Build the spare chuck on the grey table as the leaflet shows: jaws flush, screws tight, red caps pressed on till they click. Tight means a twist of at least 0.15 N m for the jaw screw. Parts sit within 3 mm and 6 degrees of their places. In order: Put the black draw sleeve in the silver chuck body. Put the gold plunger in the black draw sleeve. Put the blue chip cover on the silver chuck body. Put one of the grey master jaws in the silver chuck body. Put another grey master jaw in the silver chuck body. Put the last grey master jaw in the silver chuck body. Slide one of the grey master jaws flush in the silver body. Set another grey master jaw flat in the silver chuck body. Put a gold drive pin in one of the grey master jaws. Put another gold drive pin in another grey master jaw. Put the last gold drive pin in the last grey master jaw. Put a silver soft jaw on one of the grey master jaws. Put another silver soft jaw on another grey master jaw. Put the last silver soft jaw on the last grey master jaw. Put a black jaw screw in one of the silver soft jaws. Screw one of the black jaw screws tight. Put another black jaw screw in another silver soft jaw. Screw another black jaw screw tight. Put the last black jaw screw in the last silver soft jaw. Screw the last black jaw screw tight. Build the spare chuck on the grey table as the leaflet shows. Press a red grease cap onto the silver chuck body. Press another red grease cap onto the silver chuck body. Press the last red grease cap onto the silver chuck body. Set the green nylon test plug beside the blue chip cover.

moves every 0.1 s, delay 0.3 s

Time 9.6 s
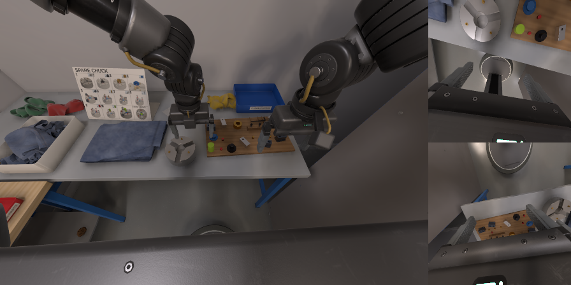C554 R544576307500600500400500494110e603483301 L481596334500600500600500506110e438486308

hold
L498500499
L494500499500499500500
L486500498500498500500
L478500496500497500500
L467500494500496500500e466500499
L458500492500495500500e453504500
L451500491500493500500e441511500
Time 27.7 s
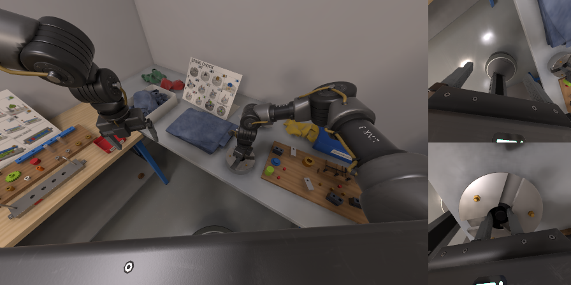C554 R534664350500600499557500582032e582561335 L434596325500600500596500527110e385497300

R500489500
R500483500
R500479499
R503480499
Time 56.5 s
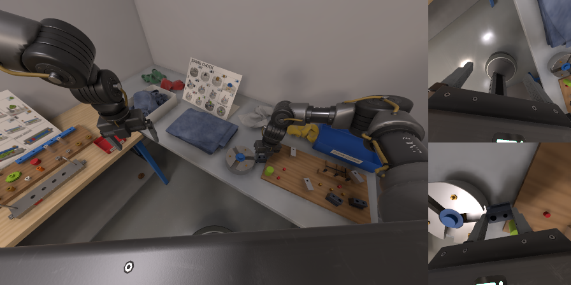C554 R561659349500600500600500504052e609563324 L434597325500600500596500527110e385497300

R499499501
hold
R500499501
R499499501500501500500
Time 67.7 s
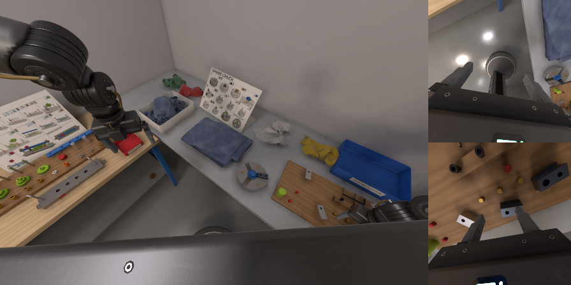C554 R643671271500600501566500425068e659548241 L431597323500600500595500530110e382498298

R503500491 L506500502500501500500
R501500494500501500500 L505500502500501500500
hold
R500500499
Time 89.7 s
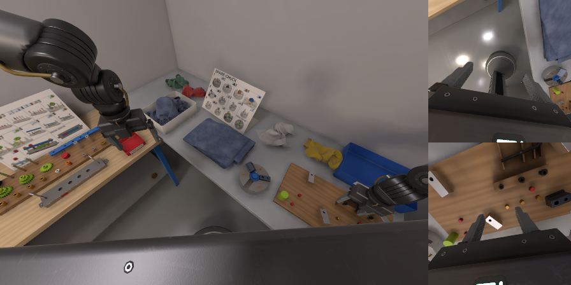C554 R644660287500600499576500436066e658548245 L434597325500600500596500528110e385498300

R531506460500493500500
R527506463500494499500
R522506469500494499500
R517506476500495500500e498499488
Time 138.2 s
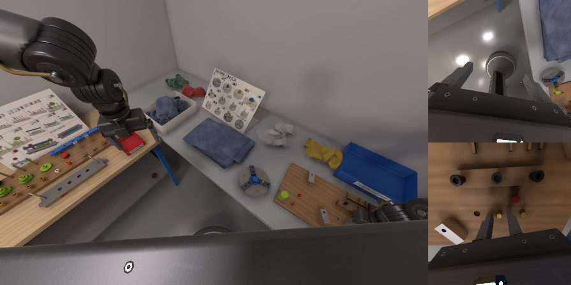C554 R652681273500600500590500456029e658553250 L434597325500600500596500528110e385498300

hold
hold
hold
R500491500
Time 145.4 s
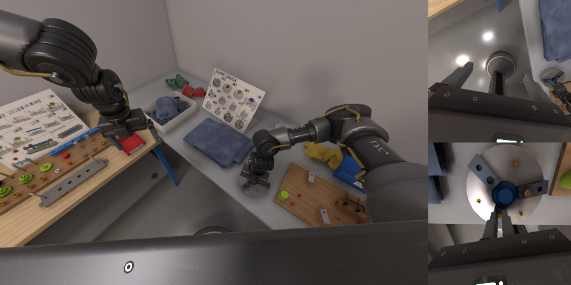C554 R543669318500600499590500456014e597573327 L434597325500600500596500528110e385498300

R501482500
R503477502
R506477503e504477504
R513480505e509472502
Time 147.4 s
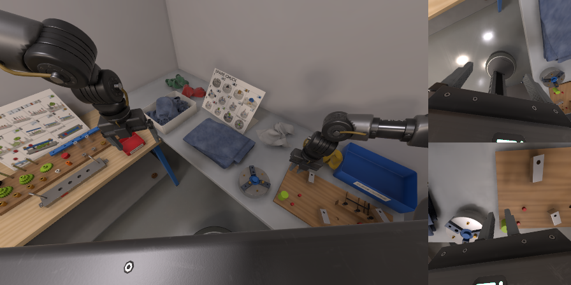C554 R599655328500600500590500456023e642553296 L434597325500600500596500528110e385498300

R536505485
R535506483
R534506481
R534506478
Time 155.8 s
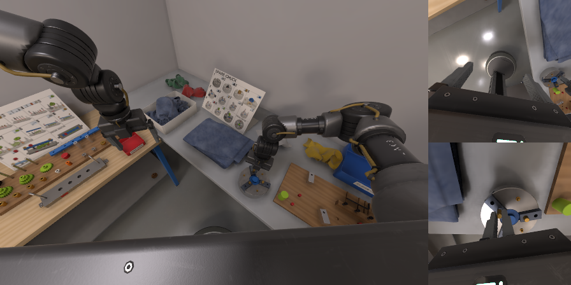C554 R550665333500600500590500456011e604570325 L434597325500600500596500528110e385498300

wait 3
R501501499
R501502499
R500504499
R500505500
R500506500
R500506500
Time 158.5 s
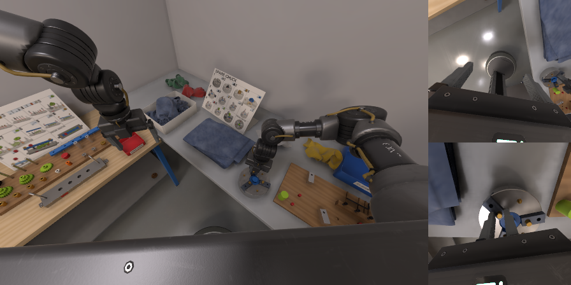C554 R550668333500600500590500456020e604572324 L434597325500600500596500528110e385498300

R514483499e512481498
R522487499500500500507
R532492498
R541496497500501500504
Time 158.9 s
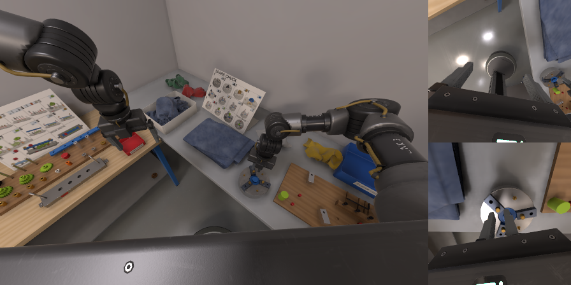C554 R552660333500600500590500456021e606567325 L434597325500600500596500528110e385498300

R548499497
R552502497500501500505
R554505497
R554506497500501500504
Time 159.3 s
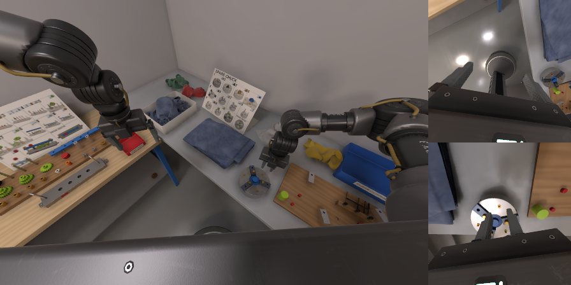C554 R566657332500600500590500456031e617562319 L434597325500600500596500528110e385498300

R555507497e531494467
R554508497500500499504e526493470
R554509497
R553511497500501500500
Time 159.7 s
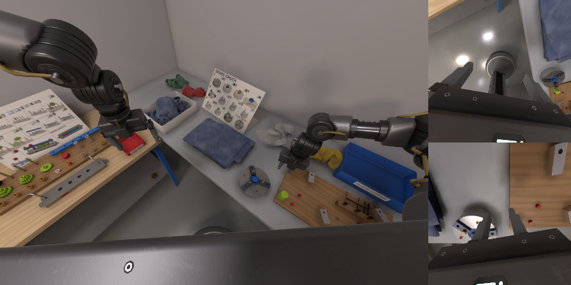C554 R588659331499600500589501455040e633561306 L434597325500600500596500528110e385498300

R551511497
R547510498500501500500
R540510498
R531510498
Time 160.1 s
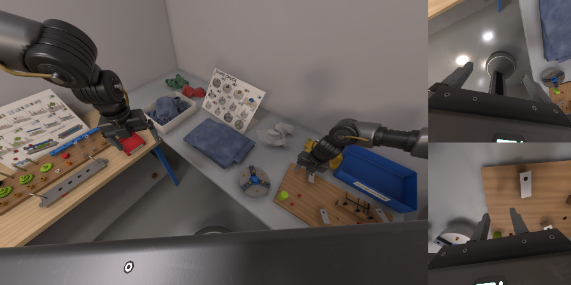C554 R611663330500600500589500454044e643559293 L434597325500600500596500528110e385498300

R521510499
R514510499
R507508500
R502506500
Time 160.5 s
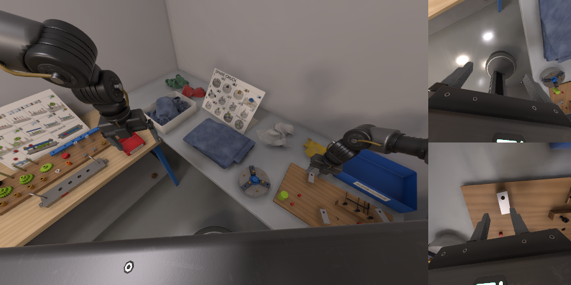C554 R626667329500600500589500454044e647559286 L434597325500600500596500528110e385498300

R499504500
hold
R500500500
hold
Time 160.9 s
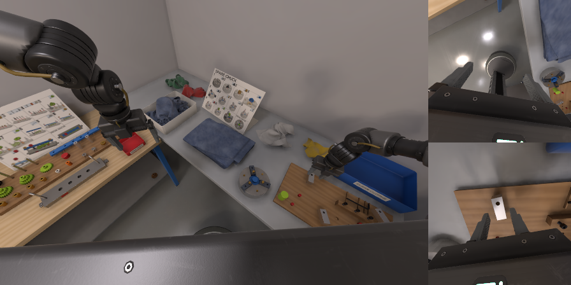C554 R629671329500600500589500454044e647561286 L434597325500600500596500528110e385498300

hold
R500506500
R500513500
R500516500
R500515500
R500513500
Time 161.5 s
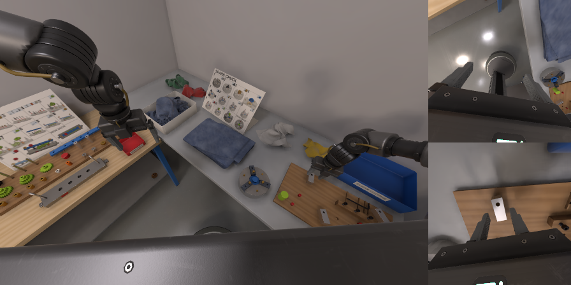C554 R629673329500600500589500454044e646562286 L434597325500600500596500528110e385498301

R500511500
R500506500
hold
hold
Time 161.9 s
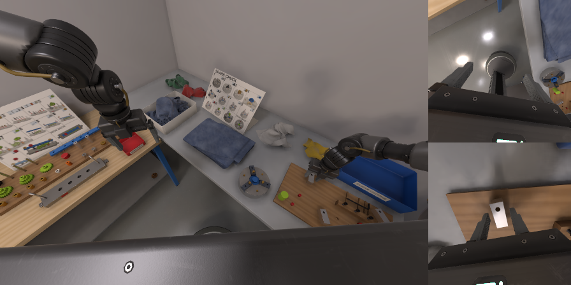C554 R629679329500600500589500454044e644565288 L434597325500600500596500528110e385498300

R500500499500500500460
R500500499500500500460
R500500500500500500460
R500500500500500500461
hold
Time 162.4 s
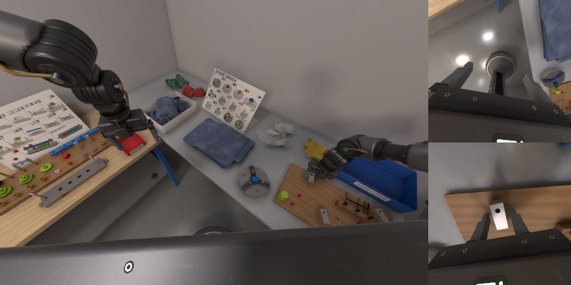C554 R629680329500600500589500454044e644566289 L434597325500600500596500528110e385498300

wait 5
R500497500
R499494500
R496491501
R492489501500498500500e501493501
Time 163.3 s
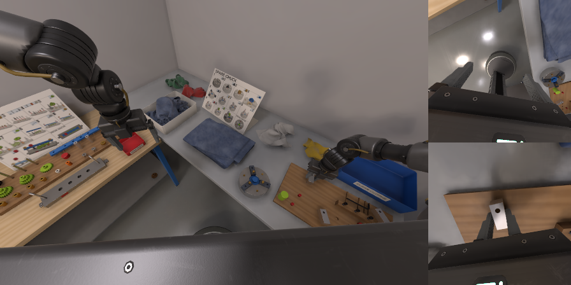C554 R629680329500600500589500454026e644566289 L434597325500600500596500528110e385498300

R484487501500496500500e500492503
R476486502500495500500e498493506
R465486503500494500500e495495510
R457486504500492500500e490497517
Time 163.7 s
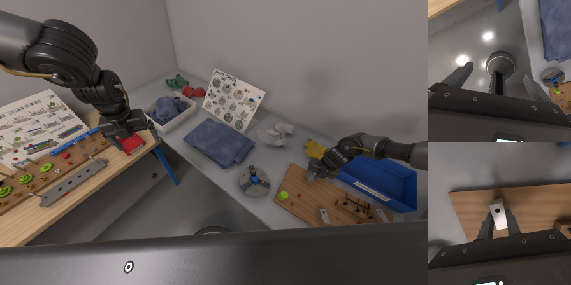C554 R627677329500600500589500455026e644564288 L434597325500600500596500528110e385498300

R450486504500490500500
R448486504500489500500
R445486505500489500500
R446487504499489500500
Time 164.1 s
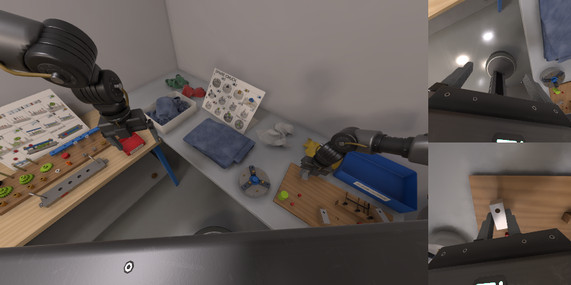C554 R614671330500600500593500463026e642562293 L434597325500600500596500528110e385498300

R446487504499489500500
R445487505500489500500e467498534
R446489504500489500500e465498533
R446491504500489500500e462499532
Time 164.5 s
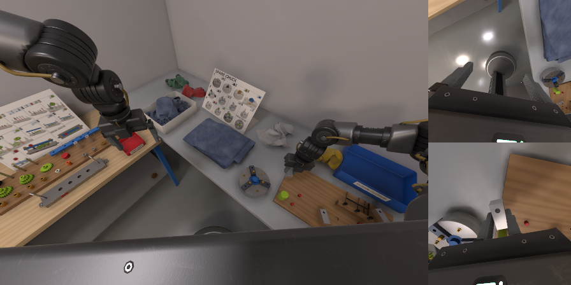C554 R592665332500600500597500478026e634563303 L434597325500600500596500528110e385498300

R449492504500490500500
R454494503500491500500
R462496503500492501500
R471499502500494501500
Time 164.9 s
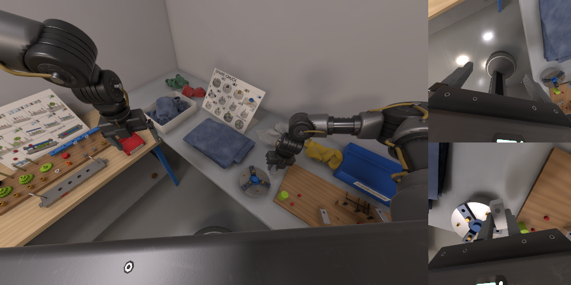C554 R570661334500600500600500493026e620562317 L434597325500600500596500528110e385498300

R481502501500496500500
R488504501500498500500
R494506501
R498508500
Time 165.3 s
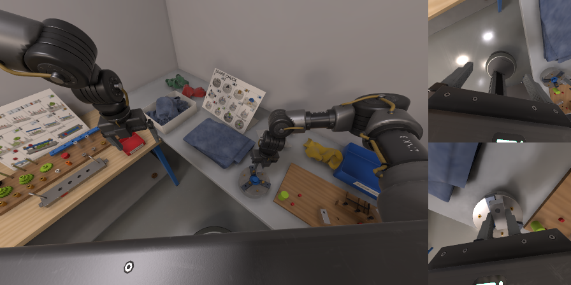C554 R552659335500600500600500506026e605563326 L434597325500600500596500528110e385498300

hold
hold
hold
hold
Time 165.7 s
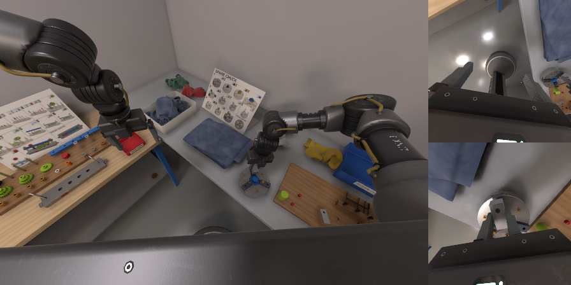C554 R550662335500600500600500507026e603566326 L434597325500600500596500528110e385498300

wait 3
R500500500
R500501500
R500502500
R500504499
R500505499
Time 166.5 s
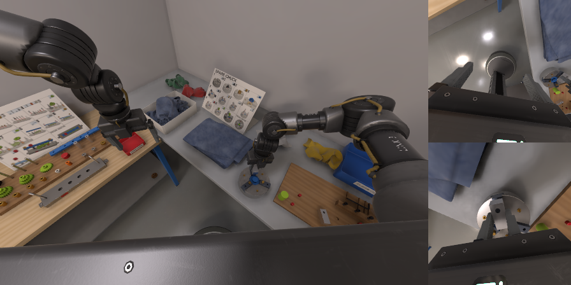C554 R550662335500600500600500507026e603565326 L434597325500600500596500528110e385498300

R500506500
R500506500
R500506500
R500505500
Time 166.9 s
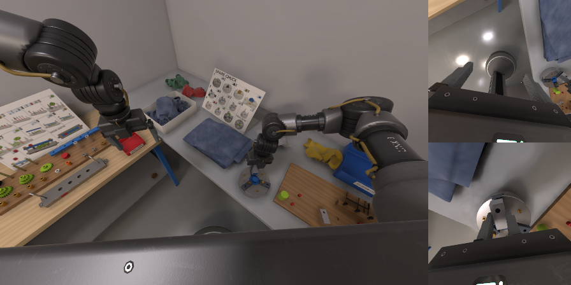C554 R550664335500600500600500507026e603567326 L434597325500600500596500528110e385498300

hold
R500500500
hold
hold
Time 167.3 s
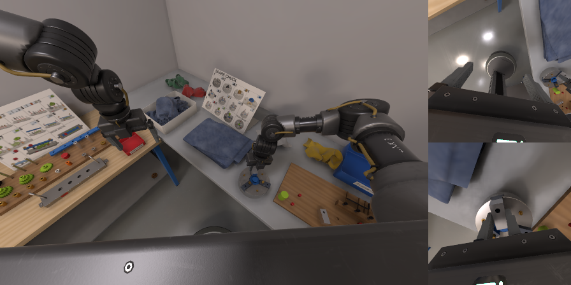C554 R550666335500600500600500507026e603568326 L434597325500600500596500528110e385498300

hold
hold
hold
R500500500500500500510
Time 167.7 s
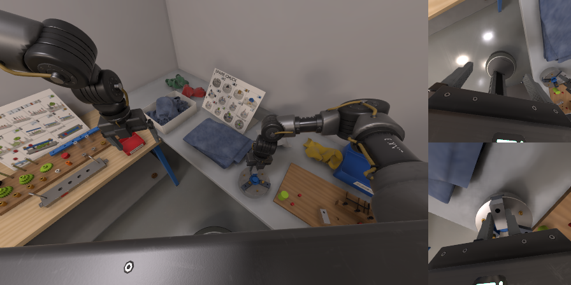C554 R550666335500600500600500507026e603568326 L434597325500600500596500528110e385498300

R500499500500500500508
R500495500
R500489500
R500485499
R501484499
R504484500
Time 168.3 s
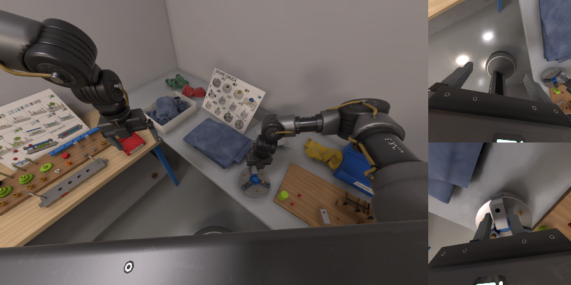C554 R550665335500600500600500507034e603568326 L434597325500600500596500528110e385498300

R508487500
R516490499500501500500
R524493499500501500503
R532495497500502500500
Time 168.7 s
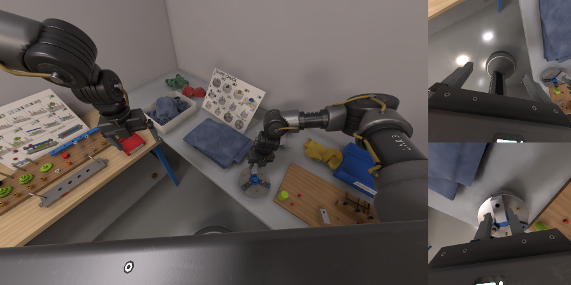C554 R550659335500600500600500507034e605564326 L434597325500600500596500528110e385498300

R539498495
R544500492500502500500
R546501489500503500500
R546503487500503500500e534494471
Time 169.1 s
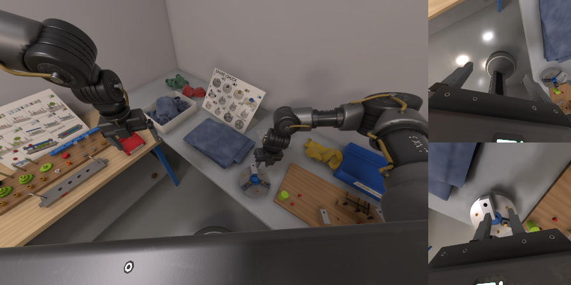C554 R560656335500600500600500505037e613561322 L434597325500600500596500528110e385498300

R544504485500502500503e531496470
R541504483500502500500e530498468
R540505480500503500500e530499465
R539506477500503500500e528498464
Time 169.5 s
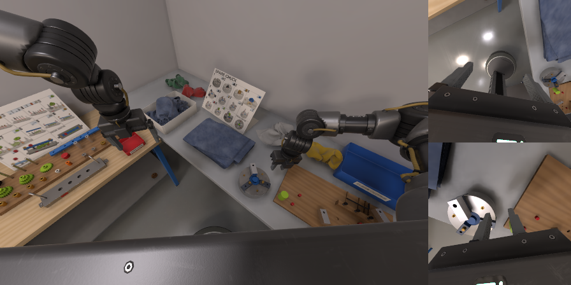C554 R578656331500600500600500502037e628559311 L434597325500600500596500528110e385498300

R537507475500503500503
R535507472
R533507470500502500500
R531507467500503500500
